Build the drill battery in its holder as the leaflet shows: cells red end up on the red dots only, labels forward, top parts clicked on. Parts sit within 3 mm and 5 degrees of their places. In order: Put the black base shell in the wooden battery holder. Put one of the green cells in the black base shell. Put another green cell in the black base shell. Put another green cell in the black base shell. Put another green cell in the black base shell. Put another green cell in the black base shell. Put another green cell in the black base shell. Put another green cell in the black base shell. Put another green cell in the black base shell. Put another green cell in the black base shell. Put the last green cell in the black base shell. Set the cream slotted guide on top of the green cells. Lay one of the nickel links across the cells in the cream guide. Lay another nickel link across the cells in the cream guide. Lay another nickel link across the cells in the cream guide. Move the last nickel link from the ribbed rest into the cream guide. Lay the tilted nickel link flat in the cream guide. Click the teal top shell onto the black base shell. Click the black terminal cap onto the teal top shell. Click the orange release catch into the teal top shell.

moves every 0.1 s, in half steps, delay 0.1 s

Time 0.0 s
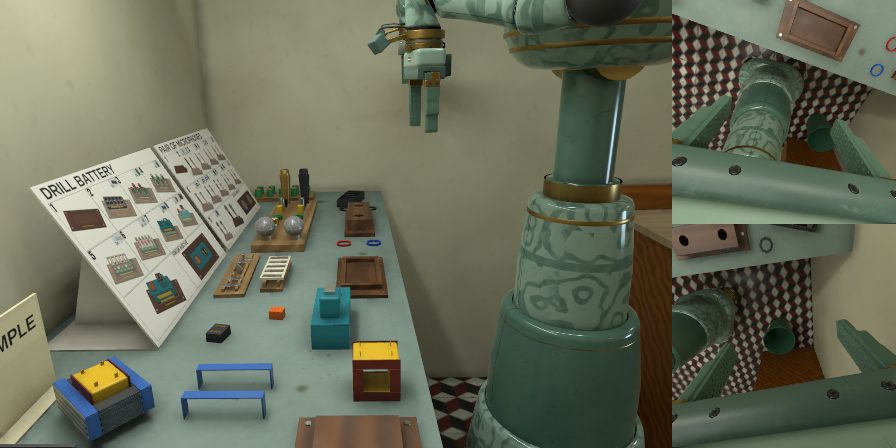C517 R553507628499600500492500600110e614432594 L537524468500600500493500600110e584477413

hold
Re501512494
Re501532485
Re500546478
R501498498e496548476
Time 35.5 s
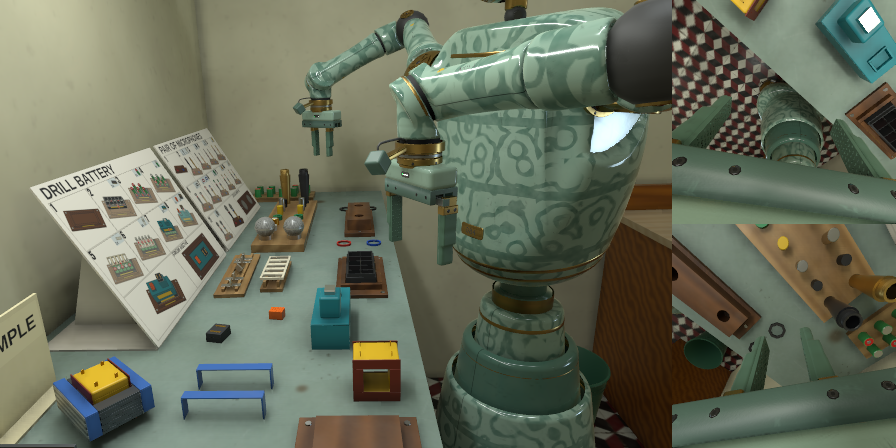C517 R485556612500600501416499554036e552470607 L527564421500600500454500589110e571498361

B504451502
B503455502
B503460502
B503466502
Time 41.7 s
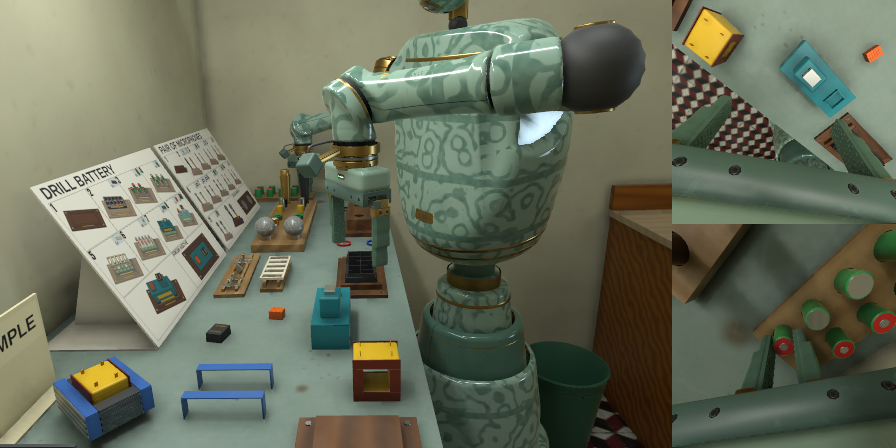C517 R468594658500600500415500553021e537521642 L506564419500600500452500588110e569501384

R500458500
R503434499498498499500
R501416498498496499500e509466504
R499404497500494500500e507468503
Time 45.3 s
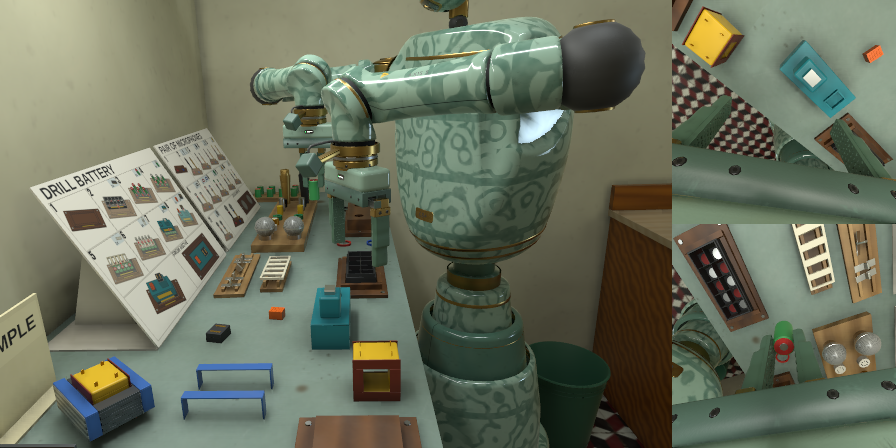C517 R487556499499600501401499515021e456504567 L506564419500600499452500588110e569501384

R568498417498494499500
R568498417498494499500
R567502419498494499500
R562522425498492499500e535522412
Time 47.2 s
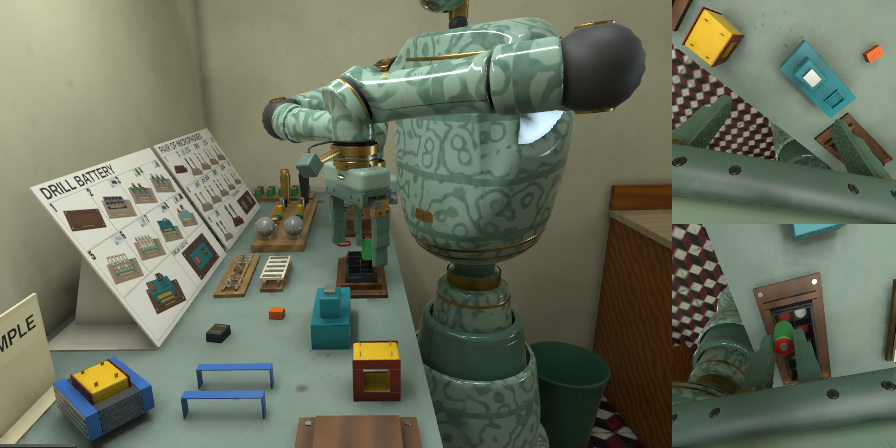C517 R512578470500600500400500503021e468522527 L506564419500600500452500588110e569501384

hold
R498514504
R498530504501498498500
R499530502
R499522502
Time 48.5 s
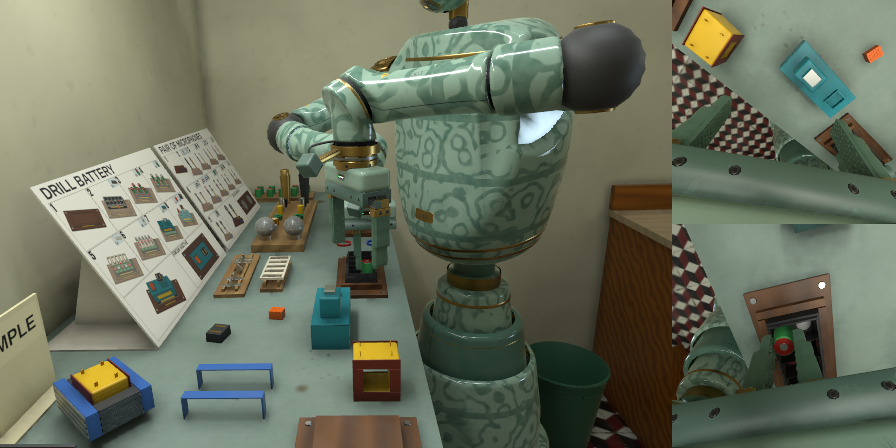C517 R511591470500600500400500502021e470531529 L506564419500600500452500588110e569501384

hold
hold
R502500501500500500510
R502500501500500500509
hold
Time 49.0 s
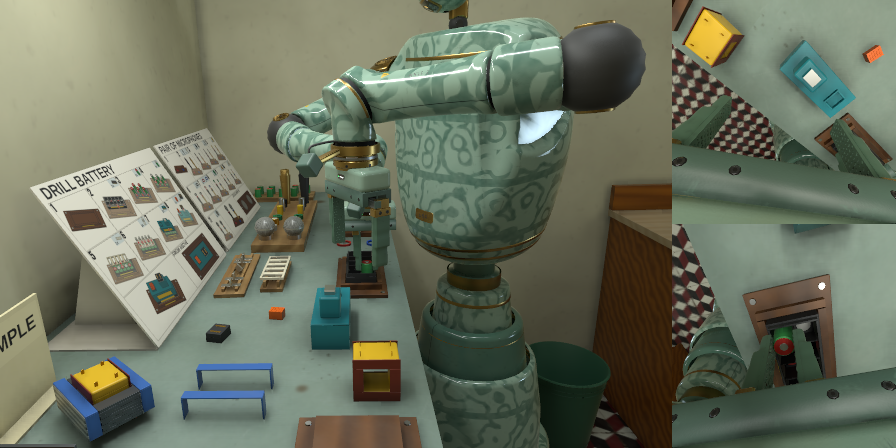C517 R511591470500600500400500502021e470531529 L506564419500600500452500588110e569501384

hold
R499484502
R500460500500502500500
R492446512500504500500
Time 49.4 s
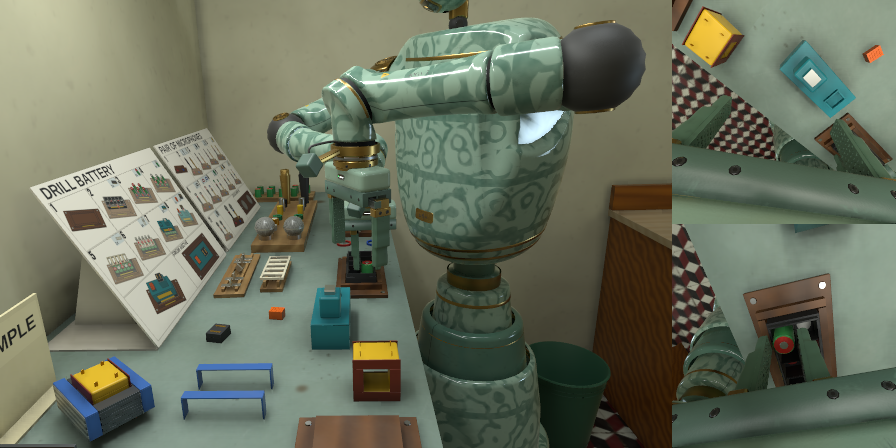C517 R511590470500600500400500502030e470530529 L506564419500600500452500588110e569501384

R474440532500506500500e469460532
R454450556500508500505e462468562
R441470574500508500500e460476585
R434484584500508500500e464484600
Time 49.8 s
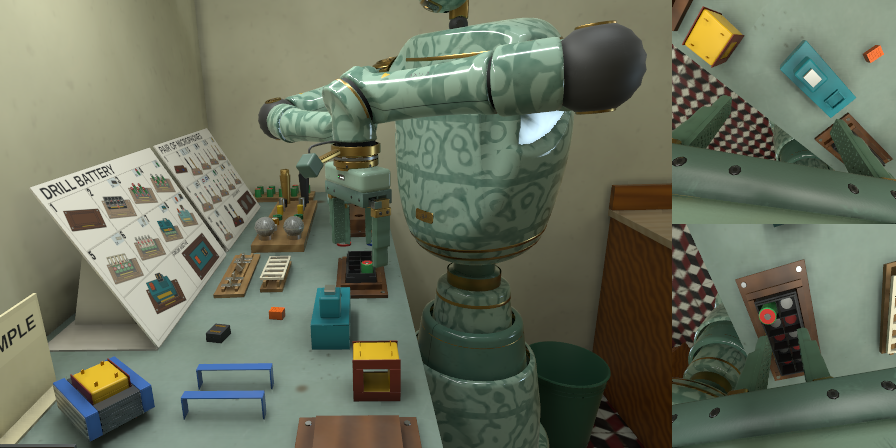C517 R506578477500600499400500507035e464521536 L506564419500600500452500588110e569501384

R430488587502508501500e471488608
R430488587502508501500e481488610
R430488587502506501500e491488613
R432488587502506501500e499488615
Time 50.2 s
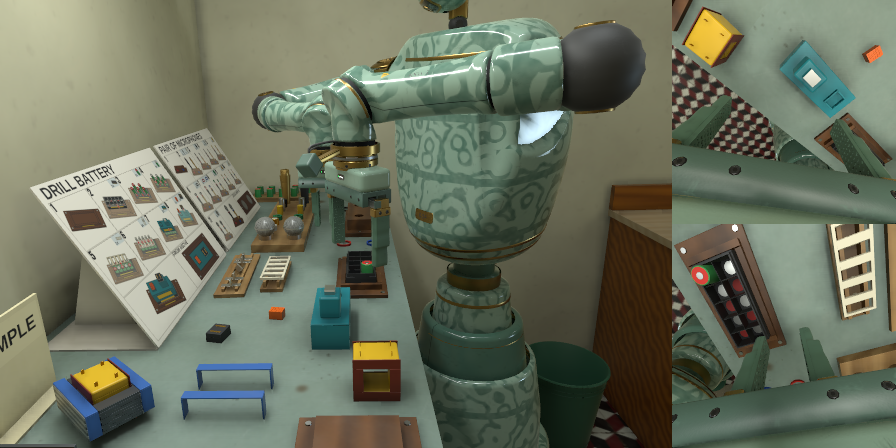C517 R491575495500600499401500513035e457519560 L506564419500600500452500588110e569501384

R436488589503508499500
R437488592503508499500
R439488593502508501500
R442490594502508501500
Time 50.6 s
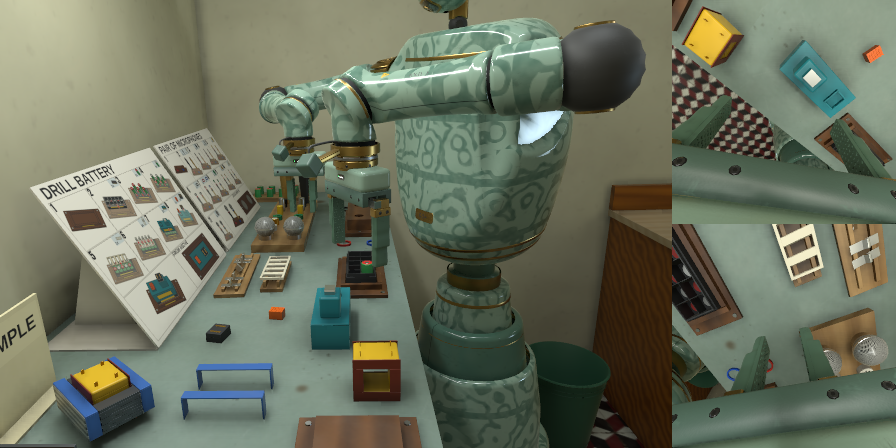C517 R477572514501600499402501518035e459515585 L506564419500600500452500588110e569501384

R443490597502508501500
R447490599502508501500
R451490599502508501500
R453490599502508501500
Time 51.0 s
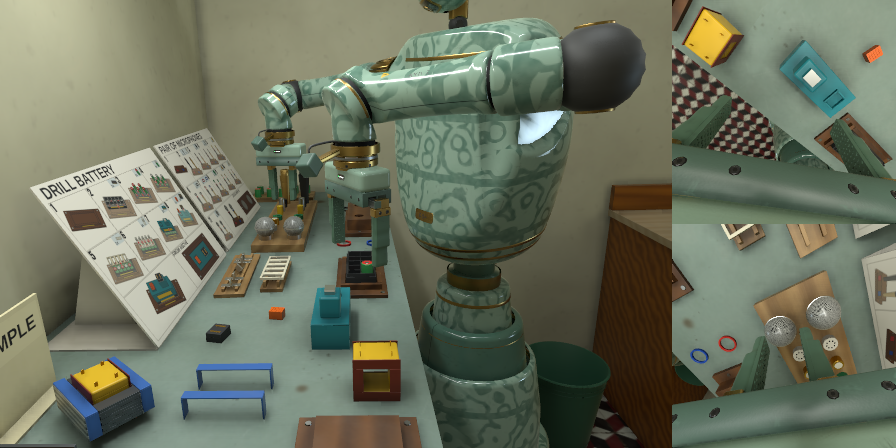C517 R464570535500600499403501524035e468512608 L506564419500600500452500588110e569501384

R456490603500508500500
R458490602500508500500
R461490601502508501500
R463492602502508501500
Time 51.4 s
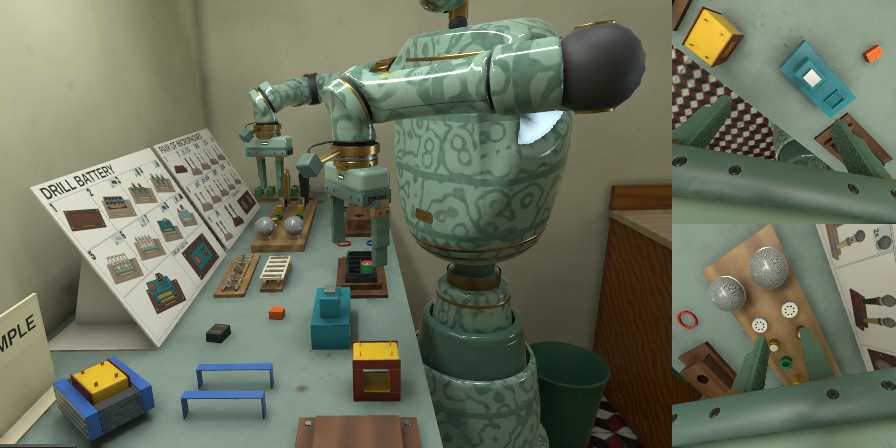C517 R454567557500600499405501530035e482507624 L506564419500600500452500588110e569501384

R463490602502508501500
R462490604502508501500
R465490603502506501500
R463490602500508500500
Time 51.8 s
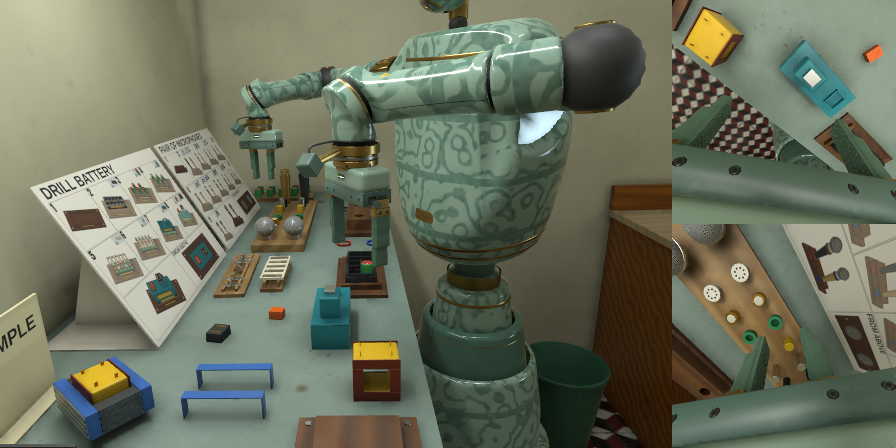C517 R446565580500600499407500536035e495503633 L506564419500600500452500588110e569501384

R463490602500508500500
R465490603502508501500
R465492603502508501500
R471492604502508501500e513502506
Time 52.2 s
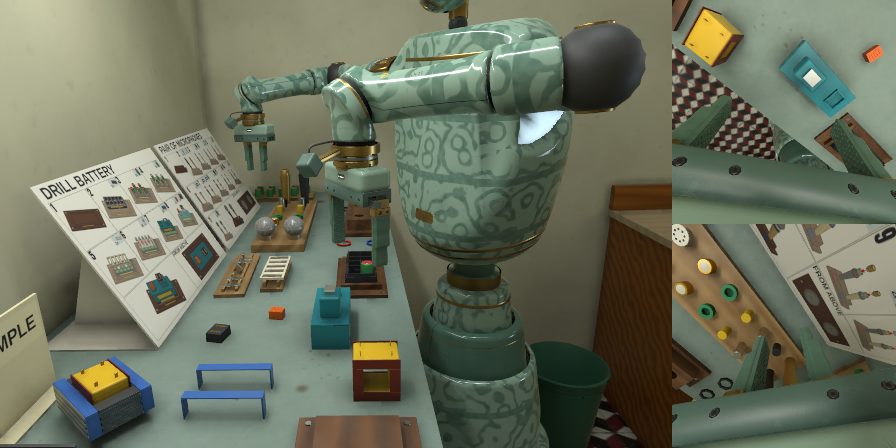C517 R438563603500600499409501541035e501500637 L506564419500600500452500588110e569501384

R479492605502508501500e513506506
R487494607502508501500
R498496607502508501500
R509498608502508501500
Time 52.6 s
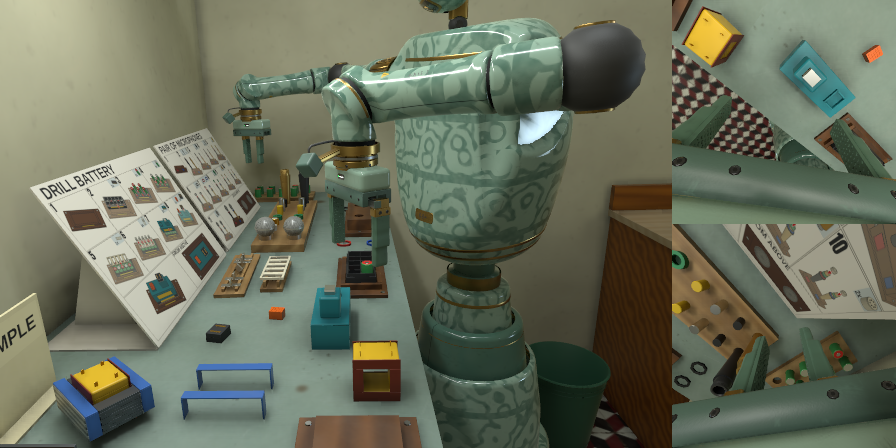C517 R432562626500600499411501546035e504501638 L506564419500600500452500588110e569501384

R516498607502508501500
R517510599502506501500
R518528588502506501500
R513554561500506500500
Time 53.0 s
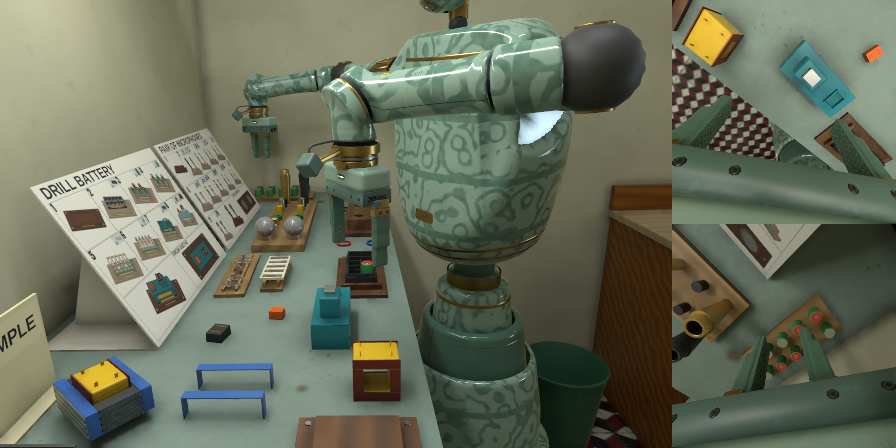C517 R435562650500600499414500551035e506500639 L506564419500600500452500588110e569501384

R506580525
R501582507
R499564506
R501542507502500501500
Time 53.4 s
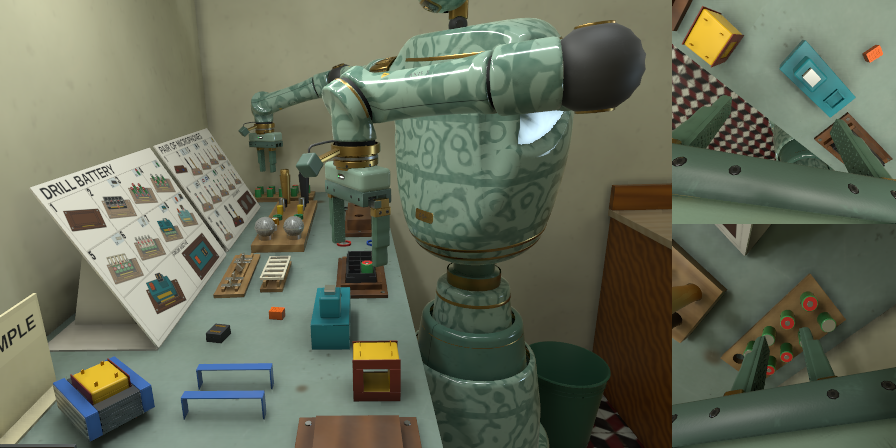C517 R437577658500600498415501553035e503502637 L506564419500600500452500588110e569501384

R502524505
R501512503
hold
hold
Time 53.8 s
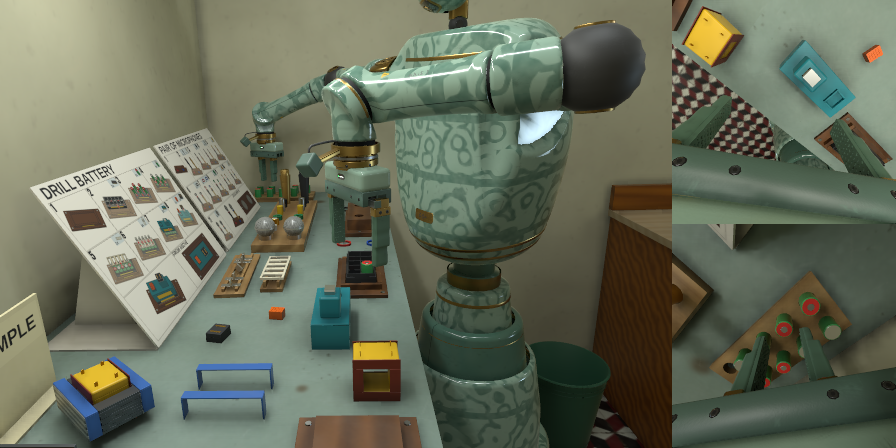C517 R437584660500600499415500553035e501503636 L506564419500600500452500588110e569501384

hold
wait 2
R501500498
hold
hold
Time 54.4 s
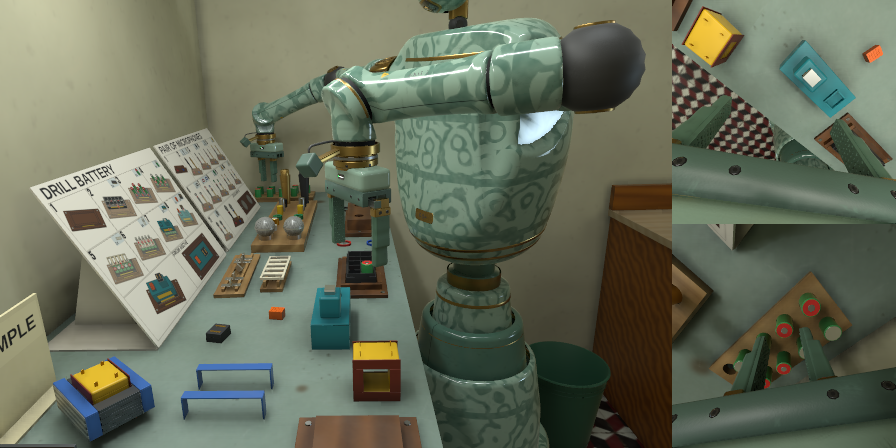C517 R437584660500600499415500553035e501503636 L506564419500600500452500588110e569501384

hold
R502518501
R502538501
R501540503
R500532500
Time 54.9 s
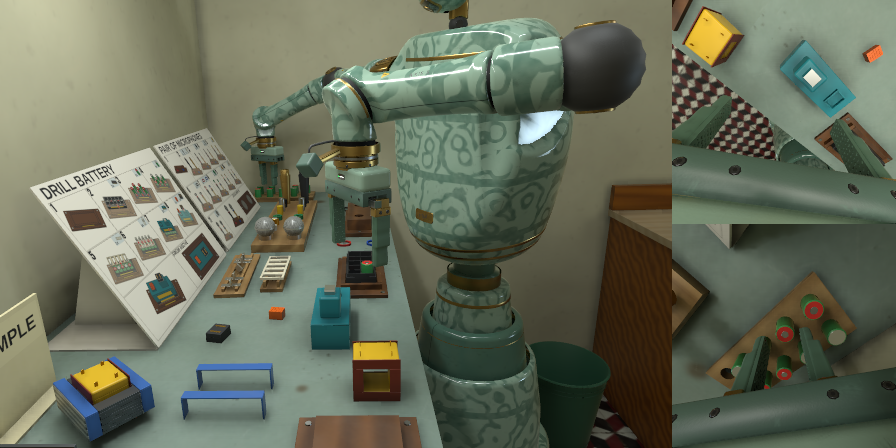C517 R437588660500600499415500553035e499504636 L506564419500600500452500588110e569501384

R502520501
R501512498
hold
hold
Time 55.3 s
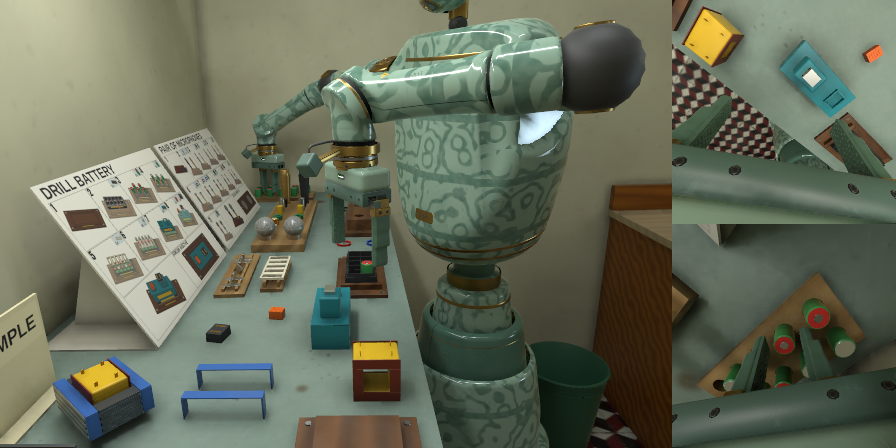C517 R437594660500600499415500553035e497506634 L506564419500600500452500588110e569501384

R501500503501500498465
hold
hold
hold
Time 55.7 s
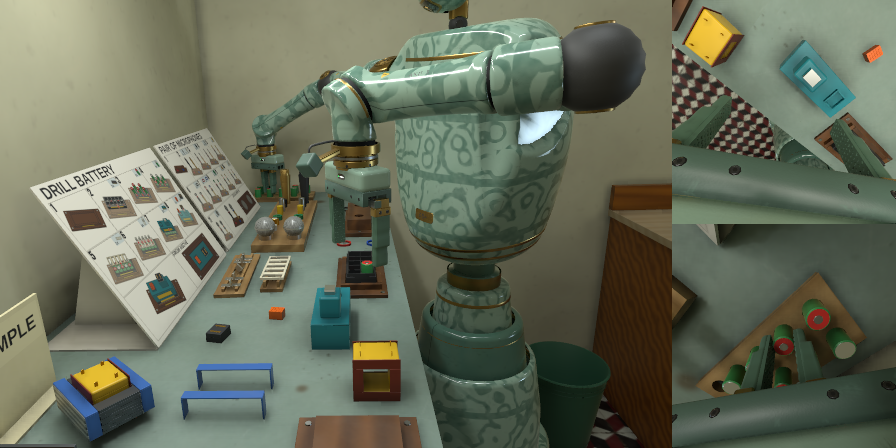C517 R437594660501600500415501553022e496506634 L506564419500600500452500588110e569501384

R501496498
R502478501
R502456501
R501434498
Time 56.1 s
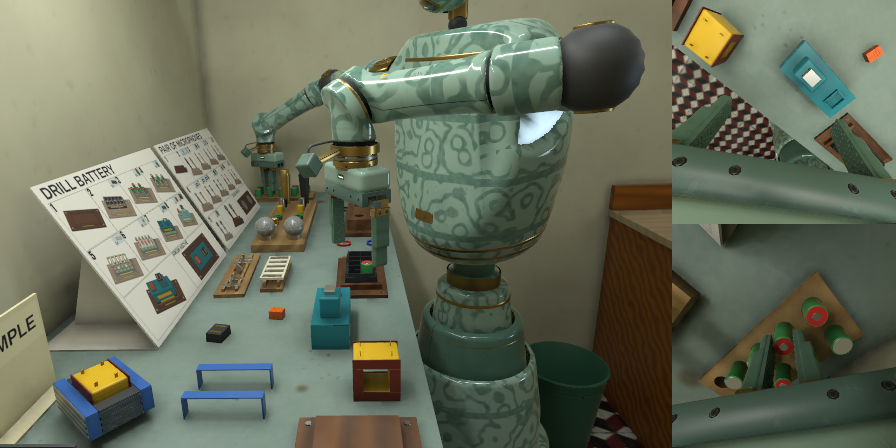C517 R437591660501600500415501553021e497506635 L506564419500600500452500588110e569501384

R500418496e534488516
R498410486500500500500
R495412469500498500500
R490440438500496500500
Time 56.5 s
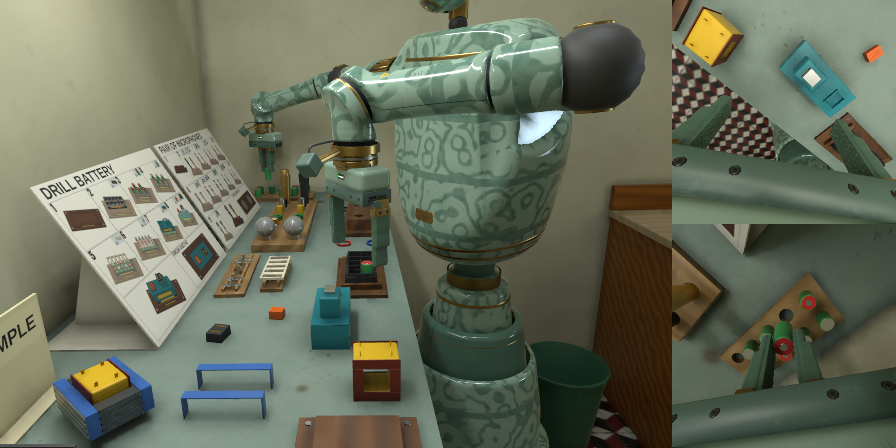C517 R437573657500600500415500553021e504502638 L506564419500600499452500588110e569501384

R487472410500492500500
R493492397498492499500
R504500393498492499500
R517502393498492499500
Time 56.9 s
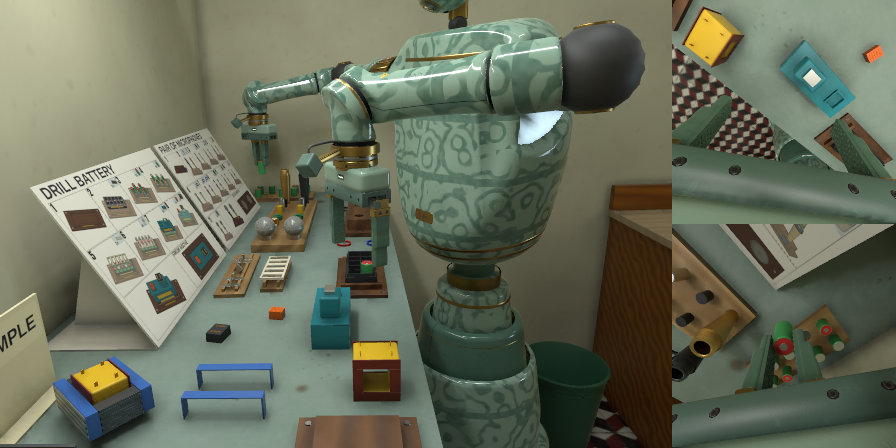C517 R435567638500600501413499549021e507500639 L506564419500600499452500588110e569501384

R525502395498492499500e505504503
R528502394498492499500
R528502394498492499500
R530504395496492498500
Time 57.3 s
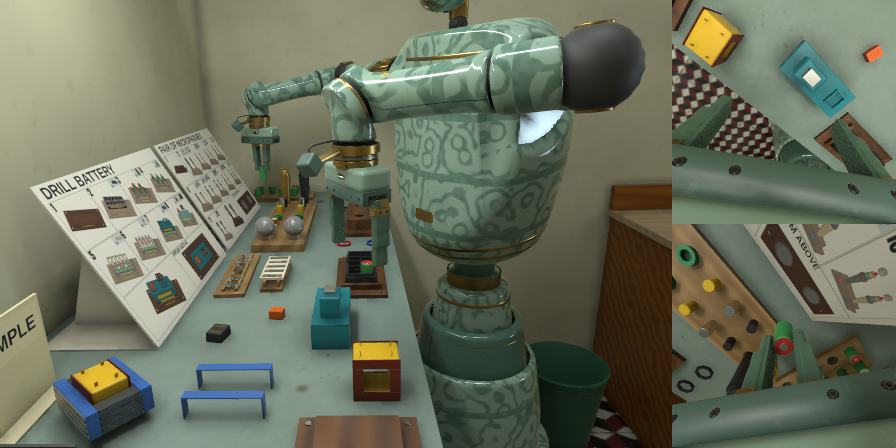C517 R440567615499600501410499543021e508500639 L506564419500600499452500588110e569501384

R530502395496492498500
R530502395498492499500
R530502395498492499500
R530502395499492497500
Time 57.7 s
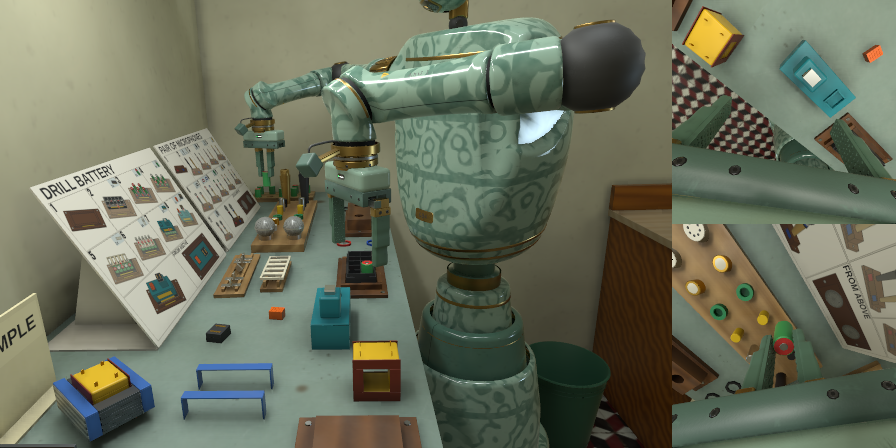C517 R447568590499600500407499537021e501501637 L506564419500600499452500588110e569501384

R529502396499492497500
R529502396498492499500
R529502396498492499500
R528502398500492500500
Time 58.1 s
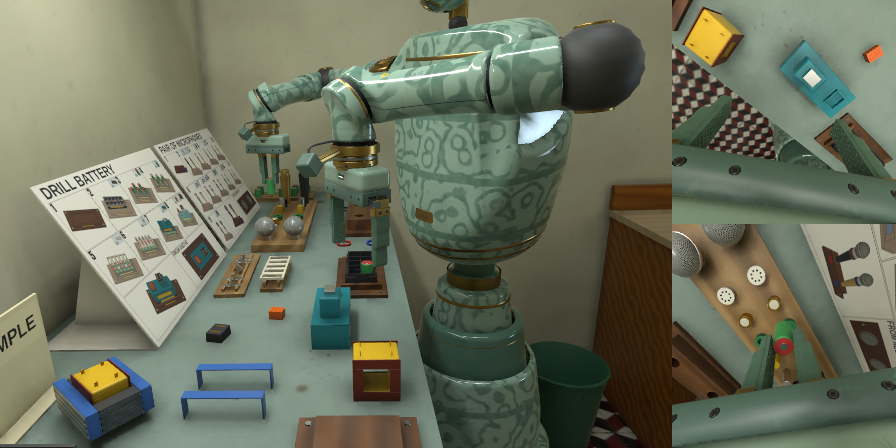C517 R453568570500600500405500532021e492504632 L506564419500600499452500588110e569501384

R528502398500492500500e431522441
R529500396498492499500
R533500398498492499500
R538500401498492499500
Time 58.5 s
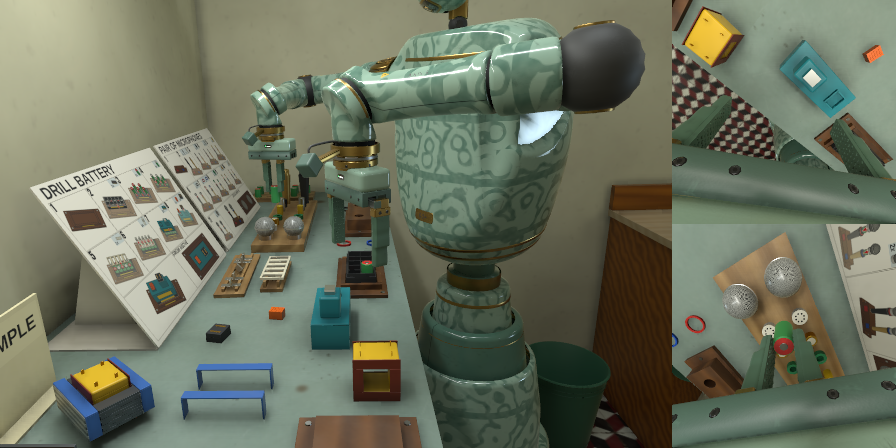C517 R459569547500600500404500526021e477509619 L506564419500600499452500588110e569501384

R542500402497490501500
R549502406499490502500
R553502410500492500500
R559500413498492499500
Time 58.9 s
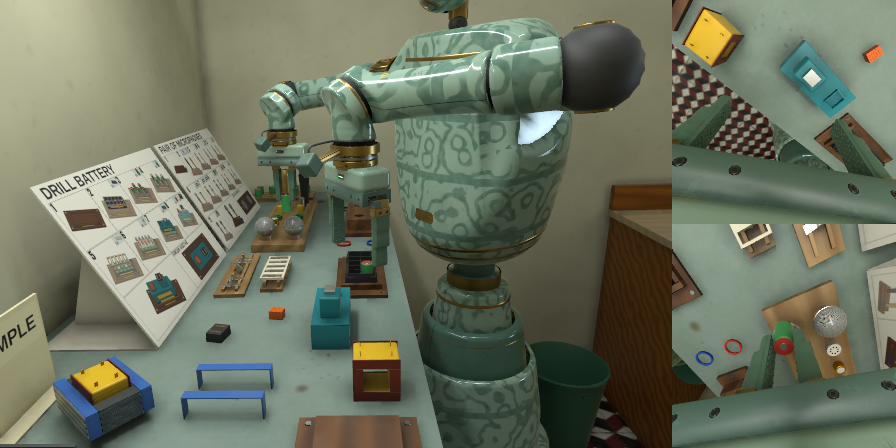C517 R470569523499600501402499519021e462513594 L506564419500600499452500588110e569501384

R566502416498492499500
R571502421498492499500
R575500425498492499500
R578502428498492499500
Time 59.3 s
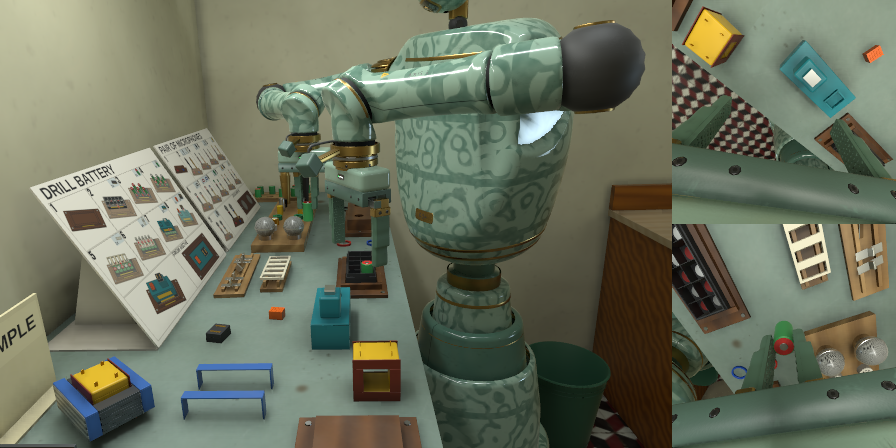C517 R483570507500600500401499514021e457514577 L506564419500600499452500588110e569501384

R579502431498492499500
R583502433498492499500
R582502435498492499500e519506394
R576508438498492499500e528514403
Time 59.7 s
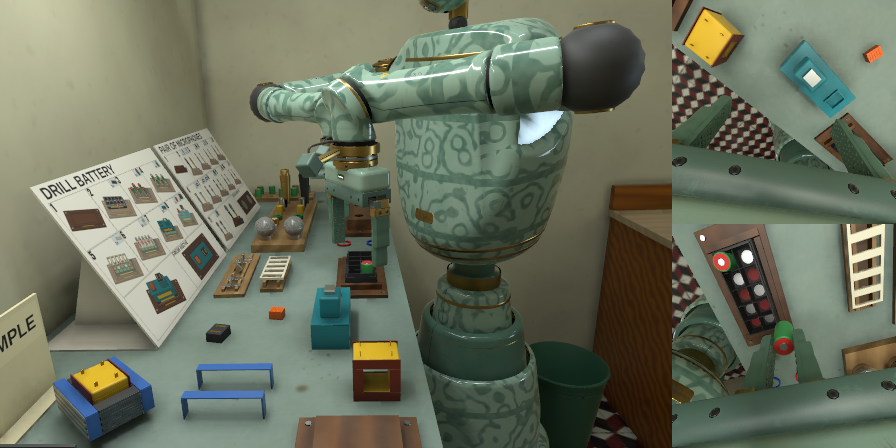C517 R501571492499600500400499508021e457513553 L506564419500600499452500588110e569501384

R565514447498492499500e529518421
R537526469
R511534490
R500528500498498499500
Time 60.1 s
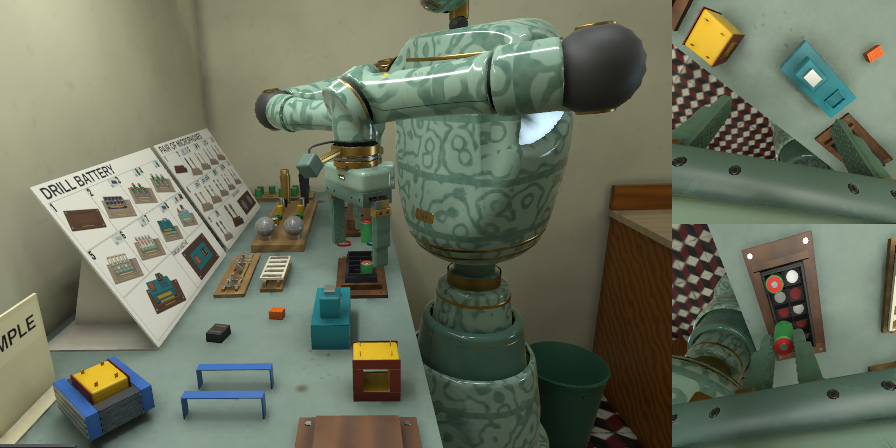C517 R512575482499600500400499504021e463517535 L506564419500600500452500588110e569501384

R499516502500498500500
R502508501
hold
hold
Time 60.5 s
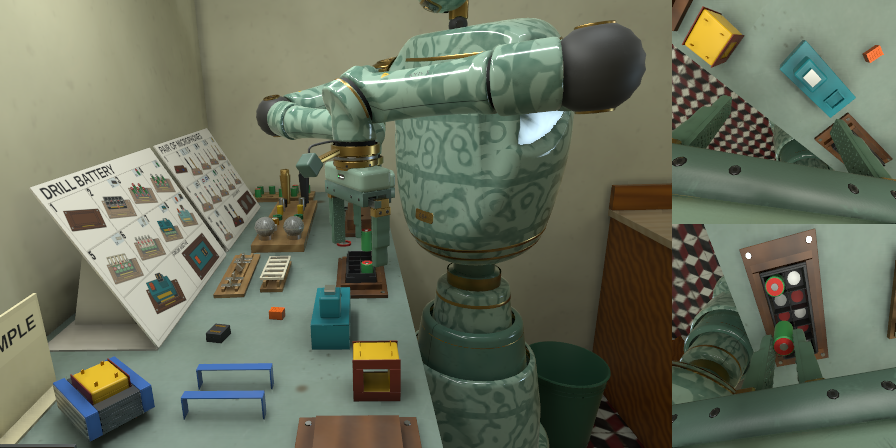C517 R512579482500600500400500503021e463521536 L506564419500600500452500588110e569501384

R499498502
hold
hold
R500518500
R501534503
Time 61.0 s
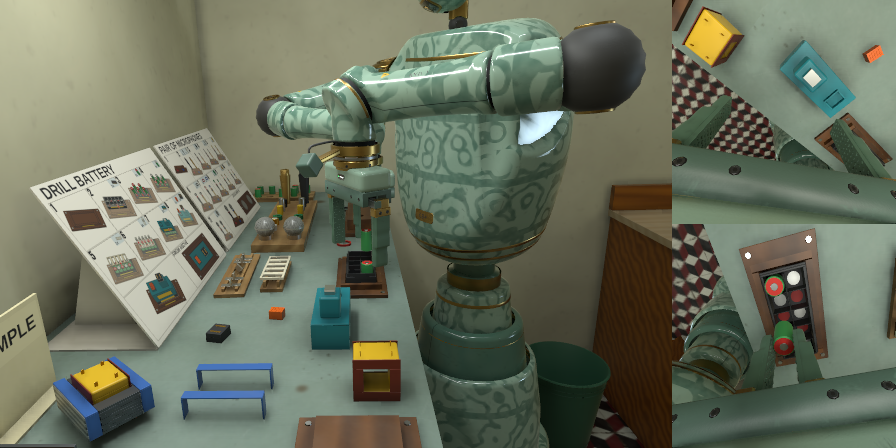C517 R512579482500600500400500503021e463521536 L506564419500600500452500588110e569501384

R501532503
R499524502
R499526502501500498500
R502528501e507530508
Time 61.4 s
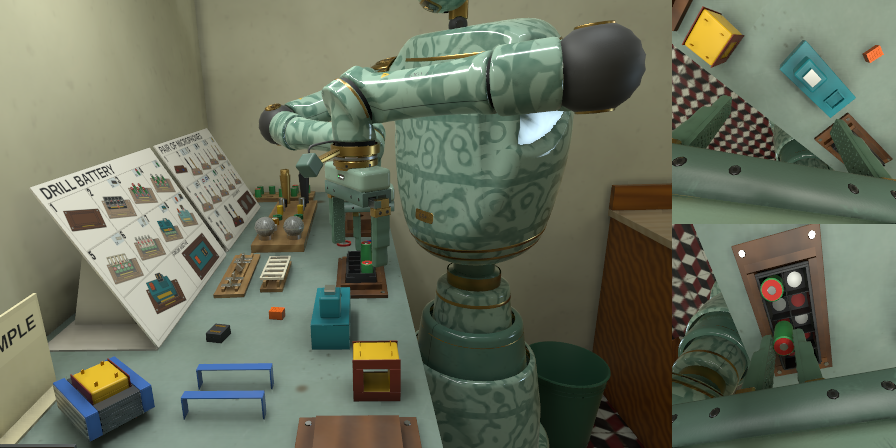C517 R512587483500600500400500503021e465527537 L506564419500600500452500588110e569501384

R502522501
R500514500
R500508500
hold
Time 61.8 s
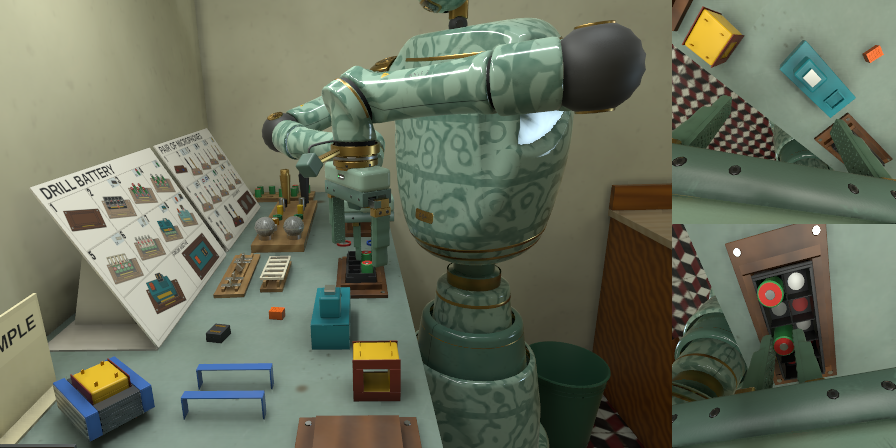C517 R512591483501600500400501503021e466531538 L506564419500600500452500588110e569501384

hold
hold
R502498501499500502510
R502498501499500502509
R500498500500500500500
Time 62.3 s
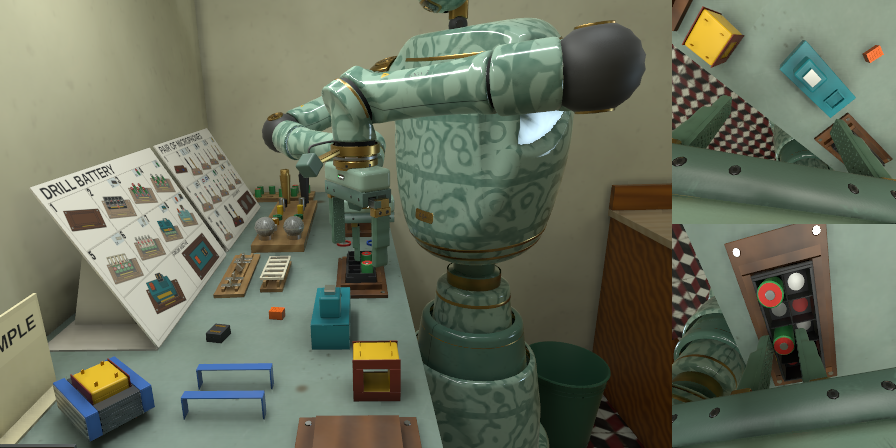C517 R512591483500600500400500503031e466531538 L506564419500600500452500588110e569501384

hold
R499488502
R501466503500498500500
R499440502500490500500
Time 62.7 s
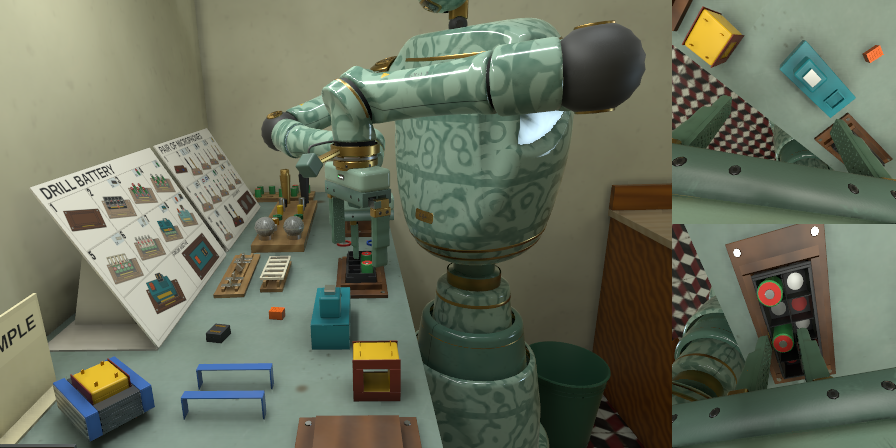C517 R512589483500600500400500503030e465530538 L506564419500600500452500588110e569501384

R496418503500482500500
R478422518500476500505e480448519
R452446541500474500500e474472561
R432472559501474498500e473490589
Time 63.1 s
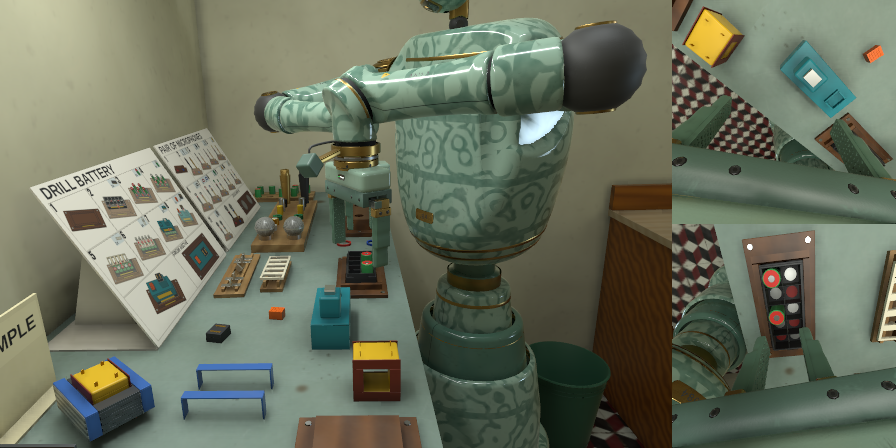C517 R508573486500600499401500488035e462519539 L506564419500600500452500588110e569501384

R423490565503474499500e478502602
R421500569502474501500
R421502569502476501500
R422502572502476501500
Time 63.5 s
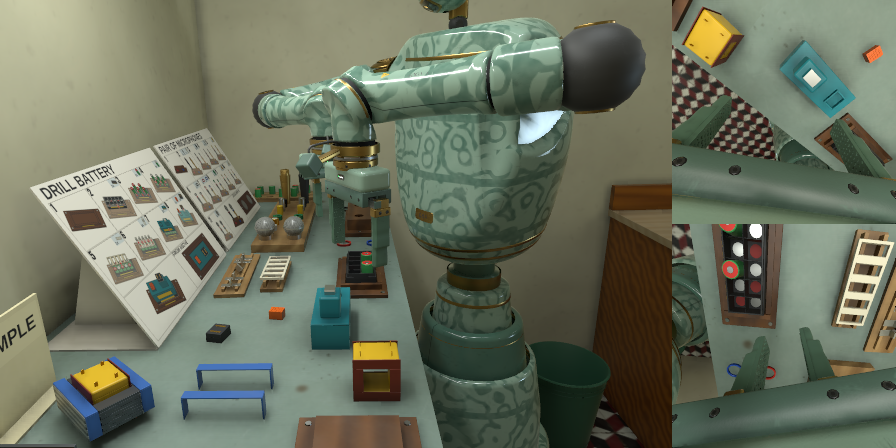C517 R491571500501600500405500469035e457518561 L506564419500600500452500588110e569501384

R425500575500476500500
R430500578500476500500
R434500579502476501500
R437500583502476501500e533502595
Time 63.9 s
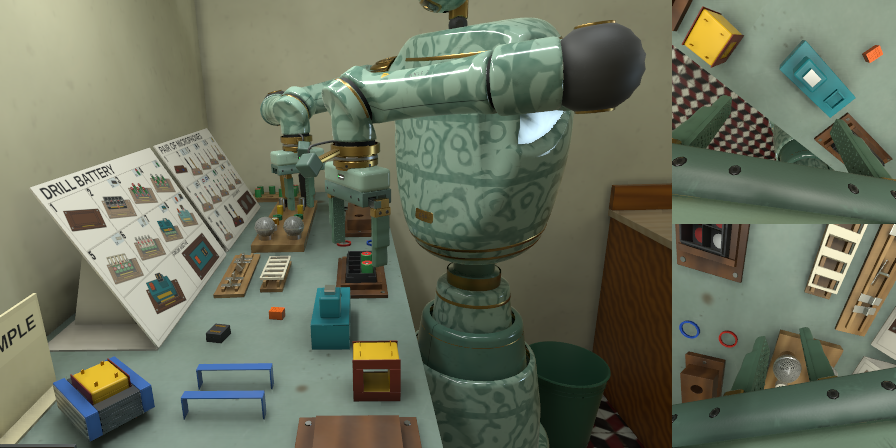C517 R475571516501600500412501452035e460519585 L506564419500600500452500588110e569501384

R442500585502476501500
R445502589502476501500
R448500591499476502500
R451500590499476502500
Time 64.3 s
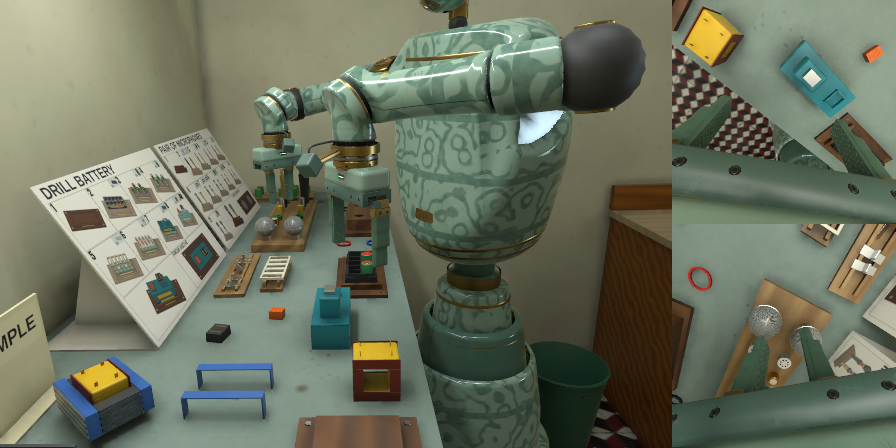C517 R462571535501600500423501436035e468518605 L506564419500600500452500588110e569501384

R453500591502476501500
R453502591502476501500
R454508587500476500500
R465522570500476500500
